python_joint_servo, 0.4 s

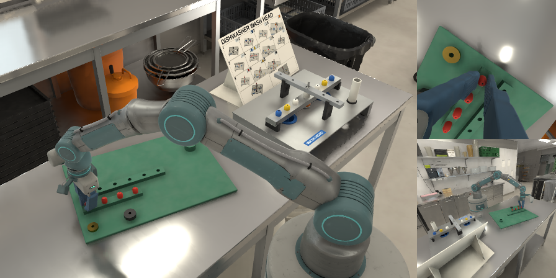R joints -46 60 64 -3 51 119, 543 518 42, 9 3 -100, 94 33 9, 16. Torso joints 278. Base. Camera -420 552 1041, 70 -32 -64, -42 -91 1
arm.servo_j([-0.806, 1.051, 1.120, -0.060, 0.884, 2.075])
arm.gripper.move(0.016)
torso.move(0.278)
base.move(0.000, 0.000, 0.000)

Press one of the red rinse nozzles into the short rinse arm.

arm.servo_j([-0.806, 1.025, 1.120, -0.058, 0.910, 2.073])
arm.gripper.move(0.000)
